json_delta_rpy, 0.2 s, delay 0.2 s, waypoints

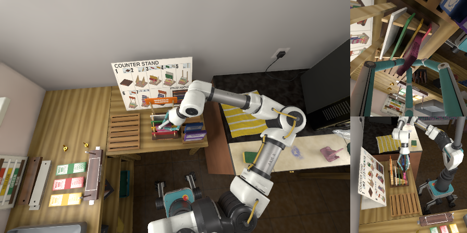R 528 -11 163, 9 44 -89, -99 17 -1, 15, tips 0 -16 199, 10 8 199, -10 7 199. Camera 285 -20 892, 36 -8 -93, -23 -97 0

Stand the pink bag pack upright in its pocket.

{"arm": {"position": {"x": 0.3, "y": 0.2, "z": -6.3}, "rotation": {"roll": -0.7, "pitch": -0.4, "yaw": 0.0}, "grip": 0.06, "thumb": {"thumb_x": 0.0, "thumb_y": 0.5, "thumb_z": -0.5}, "index": {"index_x": 2.0, "index_y": -1.0, "index_z": -0.5}, "middle": {"middle_x": -1.0, "middle_y": -1.0, "middle_z": -0.5}}}
